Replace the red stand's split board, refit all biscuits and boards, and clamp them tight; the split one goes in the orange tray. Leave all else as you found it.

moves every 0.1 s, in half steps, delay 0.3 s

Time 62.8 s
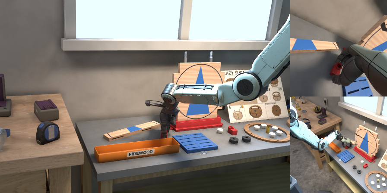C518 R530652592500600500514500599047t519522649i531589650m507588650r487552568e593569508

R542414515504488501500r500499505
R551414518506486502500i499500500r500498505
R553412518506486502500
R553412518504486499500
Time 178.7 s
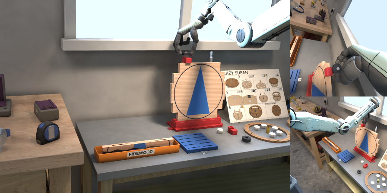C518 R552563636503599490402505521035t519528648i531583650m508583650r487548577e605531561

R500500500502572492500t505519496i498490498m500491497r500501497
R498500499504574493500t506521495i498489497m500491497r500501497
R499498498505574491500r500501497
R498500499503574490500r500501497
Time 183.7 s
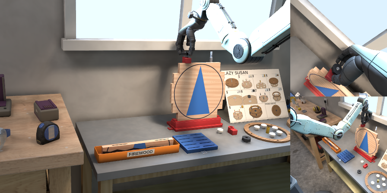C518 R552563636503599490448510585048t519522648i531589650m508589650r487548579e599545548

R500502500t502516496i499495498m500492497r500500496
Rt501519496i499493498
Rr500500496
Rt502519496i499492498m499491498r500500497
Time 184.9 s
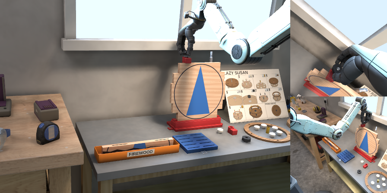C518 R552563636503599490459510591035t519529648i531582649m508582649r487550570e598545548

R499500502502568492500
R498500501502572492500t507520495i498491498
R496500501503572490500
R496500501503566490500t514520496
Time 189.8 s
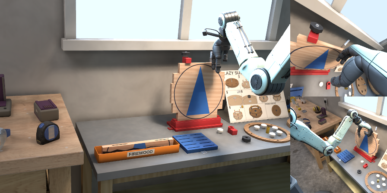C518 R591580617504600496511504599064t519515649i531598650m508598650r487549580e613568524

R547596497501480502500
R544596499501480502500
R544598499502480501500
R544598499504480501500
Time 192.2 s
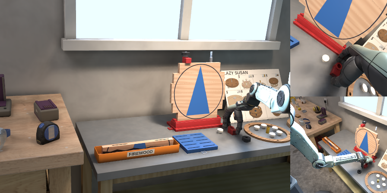C518 R618653614500600499465501594064t519515649i531598650m508598650r487549580e631577503

Rt500503500i500498500m500498500
Rt500506500i500494500m500494500
Rt500509500i500491500m500491500
Rt500510500i500489500m500490500
Rt500511500i500489500m500490500
Rt500498500i500494500m500489500
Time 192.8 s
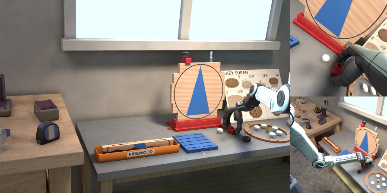C518 R618654614500600499465501594061t519516649i531597650m508597650r487549580e631577503

Rt501503499i499498499m500499499r500500499
Rt501511497i499497498m500499498r500500497
Rt502520496i499495498m500498498r500500496
Rt501517497i499493499m500495498
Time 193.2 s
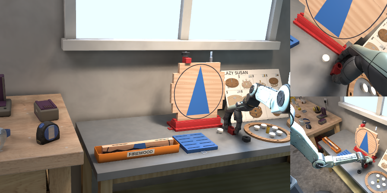C518 R618654614500600500465501594043t519524649i532586651m508586650r487549580e631577503

R500496500t501516497i499491499m500492498r500500497
R500490500r500500497
R499476502i499490498r500500497
R497450503r500501497
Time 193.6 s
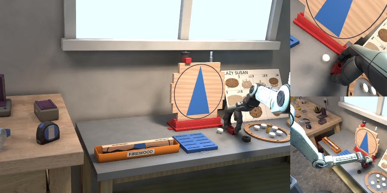C518 R618654614500600499465501594042t520526648i531587650m508587649r487549576e631577503

R494424505r500501497
R491408510
R487398515r500501497
R484394518498500499500
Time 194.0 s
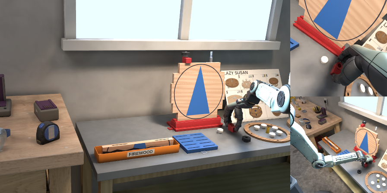C518 R618650614501600499465501594042t519525648i531586650m508586649r487549573e631578502

R483392520
R483390520496500501500r500501499
R483390520
R483390522
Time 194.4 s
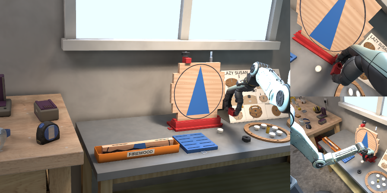C518 R615627617501600500465501594042t519525648i531586650m508586649r487550569e631577504

R481390521498498499500
R482390519
R483392520496500499500
R483392520
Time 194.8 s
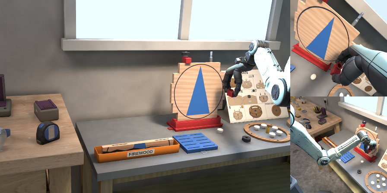C518 R612603621501600498466502594042t519525648i531586650m508586649r487551568e629574514

R482390519
R478392523498498499500
R474400530496498499500
R461412545496500499500
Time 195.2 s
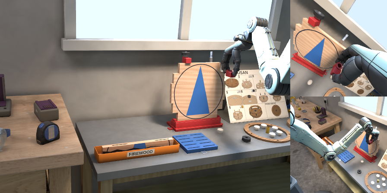C518 R608579625501600497465504594042t519525648i531586650m508586649r487551568e627567528

R447432557494500498500
R438464567494500498500
R438490567496498499500
R453504553498498499500
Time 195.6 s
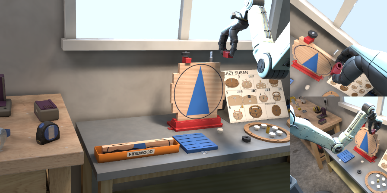C518 R602557632502600495465506593042t519525648i531586650m508586649r487551568e623555545

R471508533498500499500
R487506515
hold
hold
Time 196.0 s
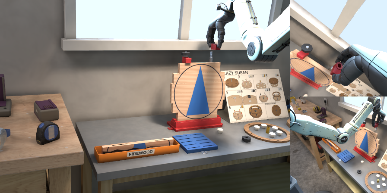C518 R589553646504599490464511593042t519525648i531586650m508586649r487551568e616542556

R503512497504502501500
R504526495503502503500
R504532495
R503532497
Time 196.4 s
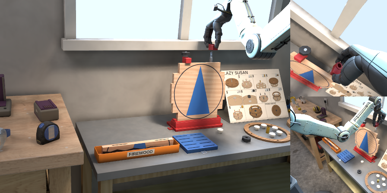C518 R587554647504599489464511593042t519525648i531586650m508586649r487551568e615541557

R501536496
R501540496
R501540496
R501536496
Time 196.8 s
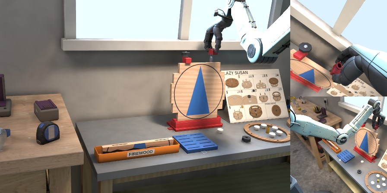C518 R588561647502600491465510593042t519525648i531586650m508586649r487551568e616545554

R501522498
hold
hold
R500500500
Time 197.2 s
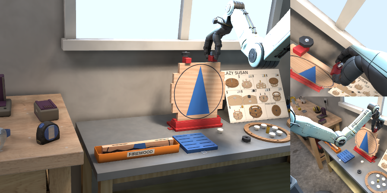C518 R588568646502600491465510593042t519525648i531586650m508586649r487551568e617549550

hold
hold
hold
R500498500
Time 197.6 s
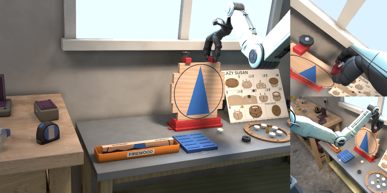C518 R588570646502600491465509593042t519525648i531585650m508586649r487551568e617550550

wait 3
R500500500t501515497i499492498
R500502500t500507499i499496499m500497499
R500504500t500499500i500501500m500500501
Rm500501500
R500500500i500501500
R499484502t500499500i500501500m500501499
R497462503i500502500m500502500
R497448503t500495500i500506500m500505500r500499501
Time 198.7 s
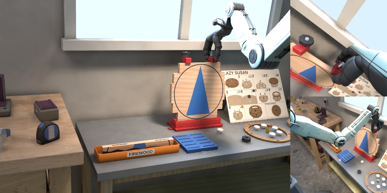C518 R588570646502600491465509593045t519523648i531587650m508587650r487551568e617550550

R500444500t500493500i500508500m500508500r500498506
R512444483t500495500r500497508
R525454459i499503500r500498508
R539478433502500501500r500499506
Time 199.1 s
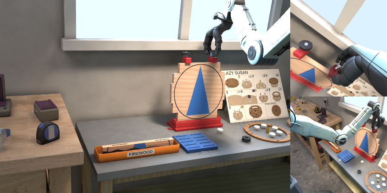C518 R588563646502600491465509593049t519521648i531590650m508590649r487551568e616547552

R549508415
R552542420500500500500
R548566433500498500500
R543584446500498500500
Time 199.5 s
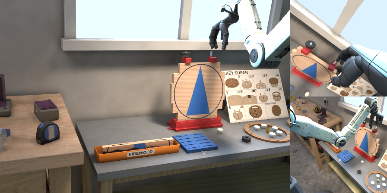C518 R594554636502600493465507593060t519516648i531596650m508596649r487548578e618549551

R539594455500500500500
R536598459502500501500
R536596459
R538594459502500501500
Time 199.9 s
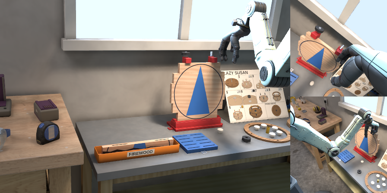C518 R605569622501600494464506593061t519516648i530596650m508596649r487548579e625563535

R538594459
R538596459502500501500
R536596459
R536594459502498499500
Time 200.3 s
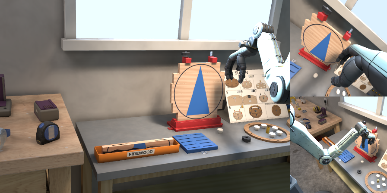C518 R612588614501600496464504593061t519516648i530596650m508596649r487548579e629573516

R537594461504498499500
R537594461
R536594459502500501500
R535590460504500501500
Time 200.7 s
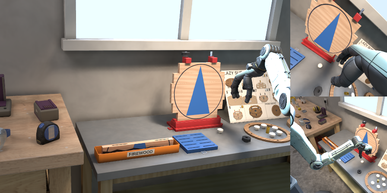C518 R621612604501600497463503593061t519516648i530596650m508596649r487548579e632578499

R532584464
R525566472
R517544480
R509522490
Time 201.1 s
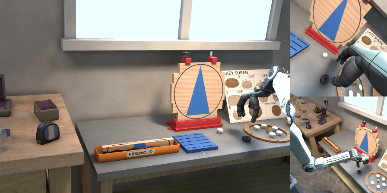C518 R629632595500600499463500593061t519516648i530596650m508596649r487548579e632580486

hold
hold
hold
R494514498500498500500t501503500i500497500m500497500
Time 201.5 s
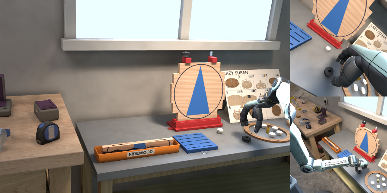C518 R632641592500600500463500593061t519516648i530596650m508596649r487548579e631581481

R489532497500496500500t501504500i500498500m500499500
R489542497500494500500t500501500i500499500
R490546497t500502500i500499500m500499500
R494546498502498499500t500508500i500496500m500496500r500501498
R498540499t500501500i500499500m500500501r500500501
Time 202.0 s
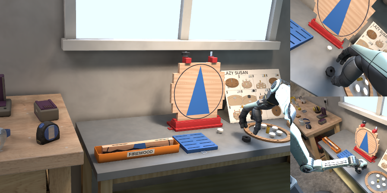C518 R631643591500600500462500592058t519518648i530594650m508595649r487548579e631581481

R500524500t500498500m500500501r500500501
R500508500500500500500m500501500
hold
hold
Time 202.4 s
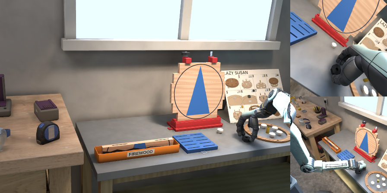C518 R629654591500600500459500591050t520523648i530592650m508592650r487549578e631581482

Rt500504500i500497500m500496500
Rt500507500i500493500m500493500
Rt500510500i500490500m500490500
Rt500511500i500489500m500489500
Rt500510500i500495500m500494500
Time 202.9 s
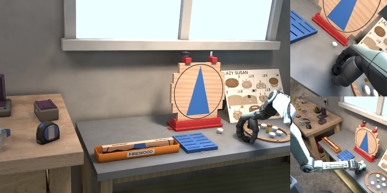C518 R629655591500600500459500591053t519520648i530592650m508592650r487548580e632581482

Rt500501499i500499499m500500499
Rt501507498i499497499m500497498r500500498
R500500500t502513496i499493498m499494497r500500496
R500494500t502516496i499492498m499493498
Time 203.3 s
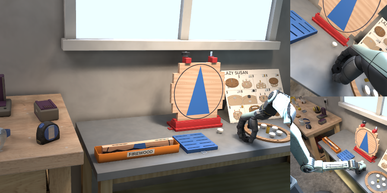C518 R629655591500600500459500591036t519528649i531583651m508583650r487548580e631581482

R500488500i499491498m500492498r500500496
R499470502t501515497r500500497
R496444505m500493498r500500497
R488424513498498499500t501512498m500494499r500501497
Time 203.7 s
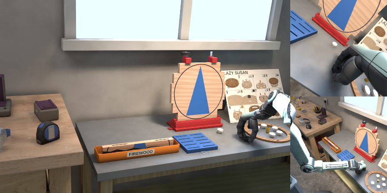C518 R629654591500600500459500591035t520529648i531583650m508583649r487548576e631581482

R478412525t501511498i499493499m500495499r500501497
R472406536498496501500t501513497m500494498r500501497
R469404539498496501500t502515497i499492498r500501497
R467404540496496499500t502516497i499491498m500493498
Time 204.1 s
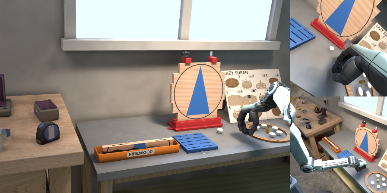C518 R628643592501600500459500591035t519529648i531583650m508582649r487549572e631581482

R467402540496496499500r500501498
R467402540r500502499
R469404541498496499500
R469404541496496499500
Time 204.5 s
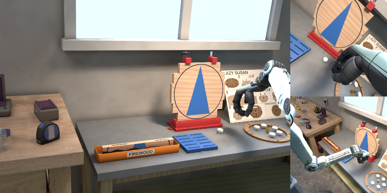C518 R622625599501600499457501590035t519528648i531583650m508582649r487550569e632580492

R467402540496496501500
R469404541
R469404539498496499500
R467404538496496499500
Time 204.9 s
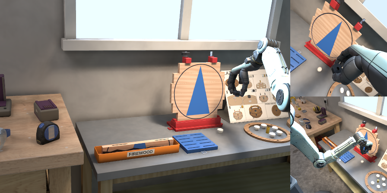C518 R615603608502600497454503589035t519529648i531583650m508582650r487552567e631576508

R467404540496496499500
R466404542498496499500
R463408545498496499500
R460418557498496499500
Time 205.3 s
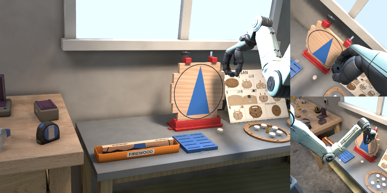C518 R607579618502600495452506588035t519529648i531583650m508582650r487552567e628568526

R454434570498496499500t502510498i499494499m500496499
R451458579498496499500t502511498
R451484585t502513497i499492498m500495498
R458502575500498500500t501515497i499491498m500494498
